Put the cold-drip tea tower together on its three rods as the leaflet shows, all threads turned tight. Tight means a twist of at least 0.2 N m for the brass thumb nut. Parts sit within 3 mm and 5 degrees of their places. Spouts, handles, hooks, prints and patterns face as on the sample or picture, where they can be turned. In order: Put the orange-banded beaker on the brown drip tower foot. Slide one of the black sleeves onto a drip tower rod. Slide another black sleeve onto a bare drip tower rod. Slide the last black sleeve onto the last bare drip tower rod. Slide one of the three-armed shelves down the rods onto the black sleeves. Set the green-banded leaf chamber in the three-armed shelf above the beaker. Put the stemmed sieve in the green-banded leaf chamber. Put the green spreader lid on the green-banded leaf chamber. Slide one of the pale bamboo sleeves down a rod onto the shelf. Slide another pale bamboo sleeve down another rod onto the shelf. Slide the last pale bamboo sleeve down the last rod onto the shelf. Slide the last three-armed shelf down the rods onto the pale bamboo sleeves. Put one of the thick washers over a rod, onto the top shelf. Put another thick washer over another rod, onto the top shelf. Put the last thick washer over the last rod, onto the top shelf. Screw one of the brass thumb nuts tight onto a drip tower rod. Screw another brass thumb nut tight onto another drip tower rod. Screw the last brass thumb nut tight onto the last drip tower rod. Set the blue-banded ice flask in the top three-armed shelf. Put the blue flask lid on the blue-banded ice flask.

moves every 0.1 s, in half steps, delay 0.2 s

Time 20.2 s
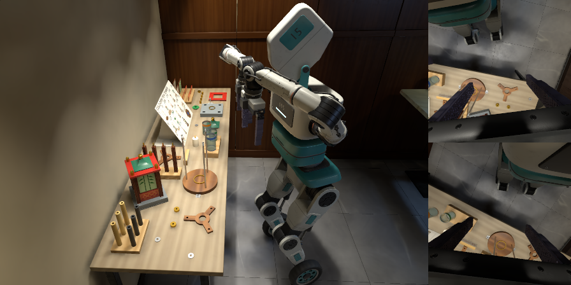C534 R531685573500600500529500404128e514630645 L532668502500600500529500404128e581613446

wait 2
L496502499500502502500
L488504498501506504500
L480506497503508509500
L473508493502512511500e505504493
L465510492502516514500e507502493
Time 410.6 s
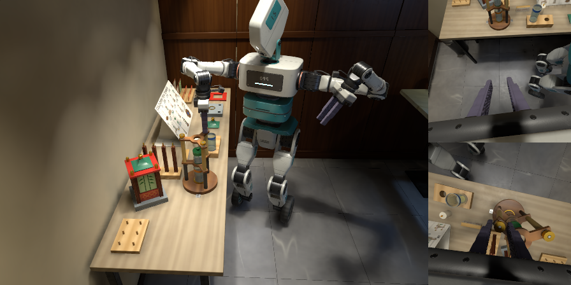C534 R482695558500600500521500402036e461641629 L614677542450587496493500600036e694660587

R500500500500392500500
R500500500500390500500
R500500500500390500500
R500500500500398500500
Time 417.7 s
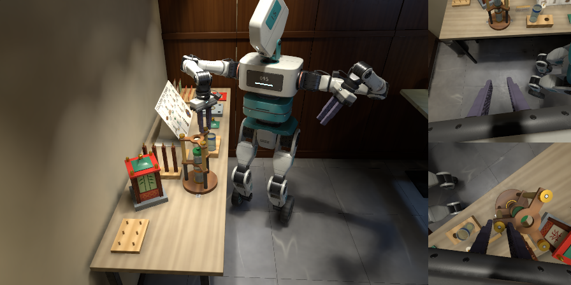C534 R482695558500600500443500418035e461639629 L614677542450587496493500600036e694660587

R500500500502390500500e503504496
R500500500500392500500
R500498500500392500500
R500500500500390500500
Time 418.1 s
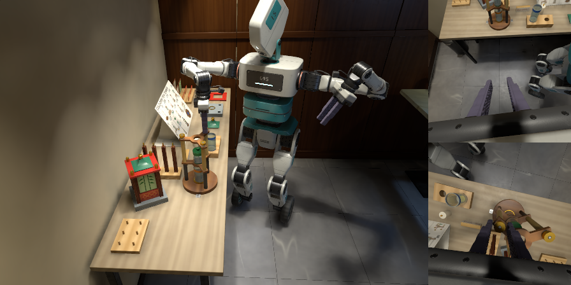C534 R482695558500600500521500402035e461640629 L614677542450587496493500600036e694661587

R500502500500390500500
R500500500500392500500
R500500500500392500500
R500500500500398500500e500502498
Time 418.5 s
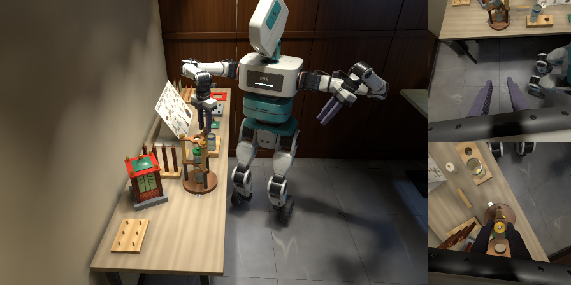C534 R482695558500600500586500449035e461643628 L615677542450587496493500600036e694661587

R500500500500436502500
R500498500500478502500
hold
R500500500500500500483
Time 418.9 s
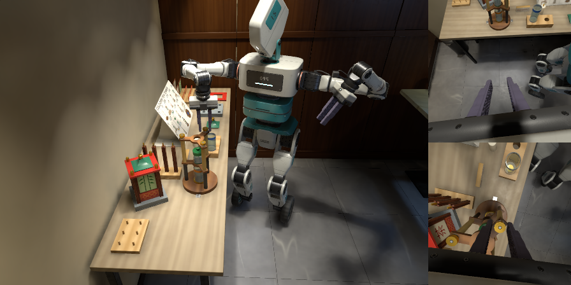C534 R482695558500600500600500506035e461643628 L614677542450587496493500600036e694660587

hold
hold
hold
hold
hold
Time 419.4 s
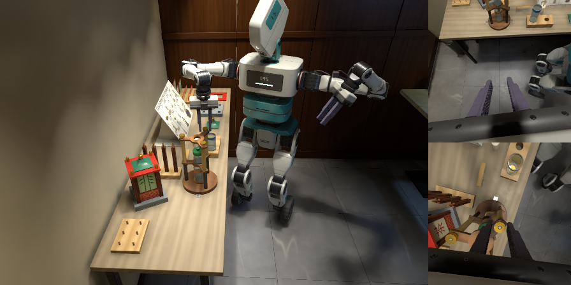C534 R482695558500600500600500506024e461643628 L614677542450587496493500600036e694660587

hold
R498502500500500500494
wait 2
R498502500500546500500
R498502500500590500500
R498502500500606500500
R498502500500608500500
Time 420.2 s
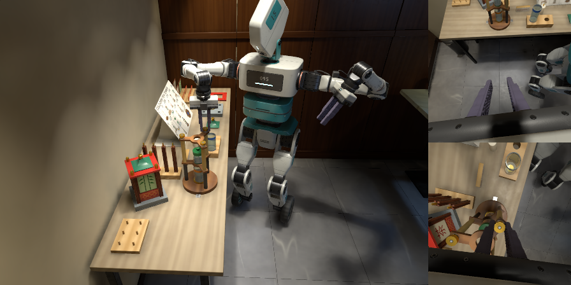C534 R482695558500600500599500483024e461643628 L615677542450587496493500600036e694660587

R498502500500608500500e502490502
R498502500500608500500
R498502500500608500500
R498502500500608500500
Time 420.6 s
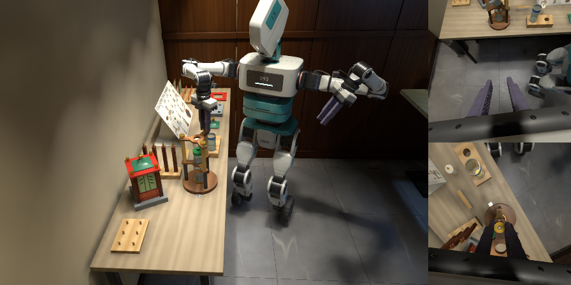C534 R482695558500600500557500418024e461641629 L615677542450587496493500600036e694660587

R498502500500608500500e503484505
R498502500500610500500
R498502500500610500500
R498502500500608500500
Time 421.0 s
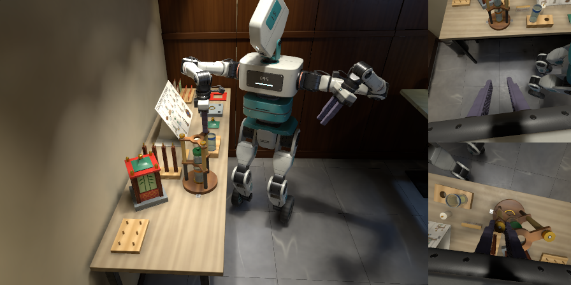C534 R482695558500600500479500402024e462638629 L615677542450587496493500600036e694661587

R498502500500606500500
R498502500500606500500
R498502500500608500500
R498502500500600500500
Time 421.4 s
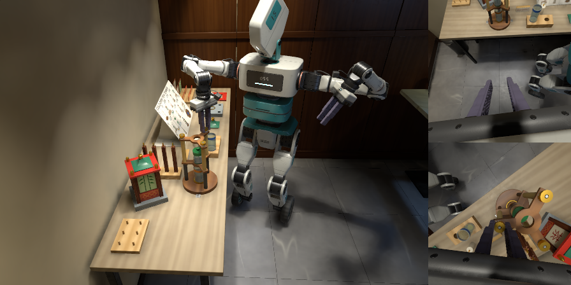C534 R482695558500600500415500448024e462637630 L615677542450587496493500600036e694661587

R498502500500562500500
R498502500500522500500
R498502500500504500500
hold
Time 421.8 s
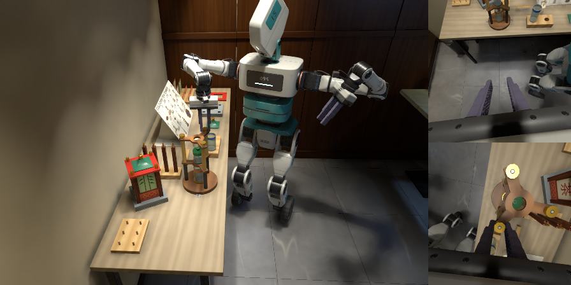C534 R482695558500600500400500503024e462636630 L615677542450587496493500600036e694661587

R498502500500506500500
R498502500500540500500e504488503
R498502500500576500500
R498502500500594500500
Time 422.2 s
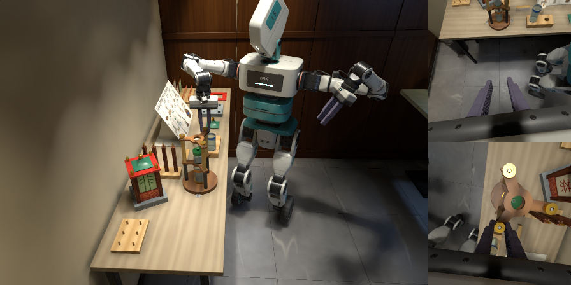C534 R482695558500600500400500510024e463635630 L615677542450587496493500600036e694660587

R498502500500596500500
R498502500500596500500
R498500500500594500500
R498500500500582500500
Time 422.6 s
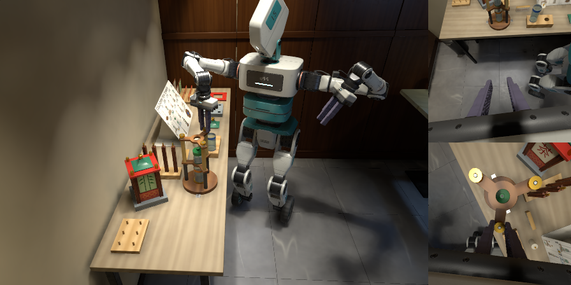C534 R482695558500600500430500571024e464632631 L615677542450587496493500600036e694660587

R498500500500566500500
R500500500500560500500
R500500500500560500500e508486501
R500500500500560500500
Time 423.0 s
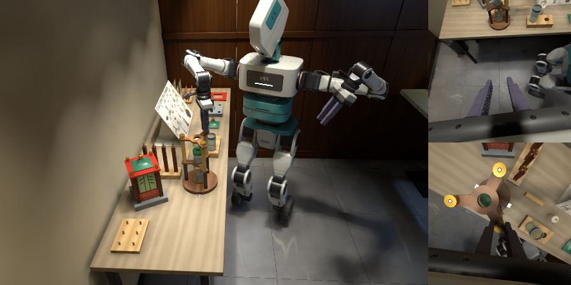C534 R482695558500600500479500598024e464631631 L615677542450587496493500600036e694660587

R500500500502560500500
R500500500500560500500
R500500500500556500490
R500500500500536500500
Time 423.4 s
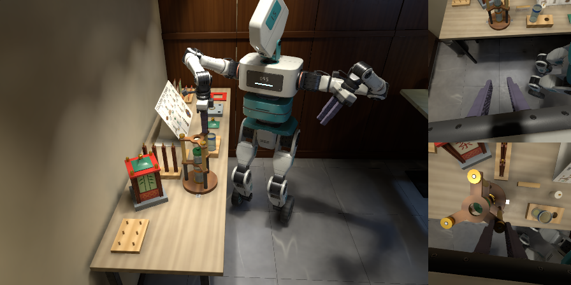C534 R482695558500600500522500598026e466628631 L615677542450587496493500600036e694661587

hold
hold
hold
hold
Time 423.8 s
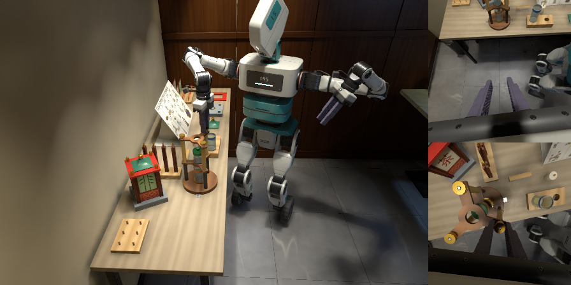C534 R482695558500600500542500591025e466628631 L614677542450587496493500600036e694661587

R500500498500500500511
hold
hold
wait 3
R500500502500476500500
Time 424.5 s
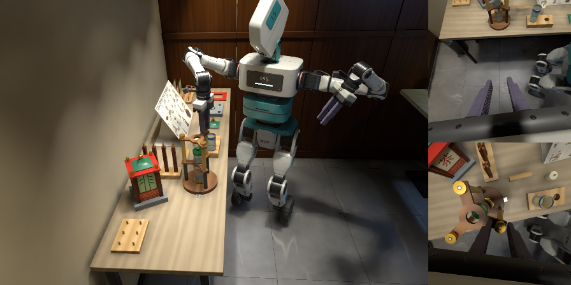C534 R482695558500600500542500591036e466628631 L615677542450587496493500600036e694661587

R500500502500432500500
R500502500500400500500
R500500498500390500500
R500500500500390500500
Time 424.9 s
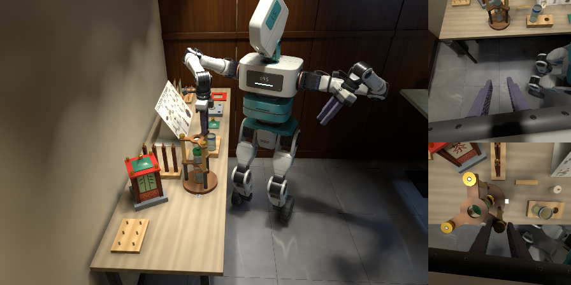C534 R482695558500600500500500600036e465630631 L614677542450587496493500600036e694661587

R500500500500390500500e494508501
R500500500500390500500
R500500500500390500500
R500492500500416500500
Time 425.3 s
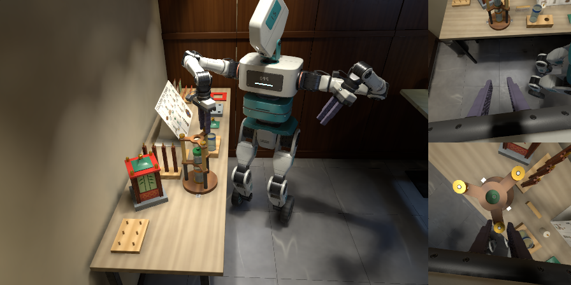C534 R482695558500600500426500567036e464632630 L614677542450587496493500600036e694660587

R500476500500458500500
R500464500500486500500
R502466500498496500500
R501478506498492500540
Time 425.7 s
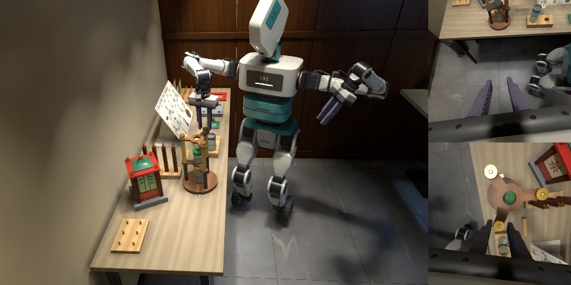C534 R482691558500600500405500532036e464632630 L615677542450587496493500600036e694660587

R499490518496484501540
R500510533493476503540
R502532549494470501540
R503548562494466501529
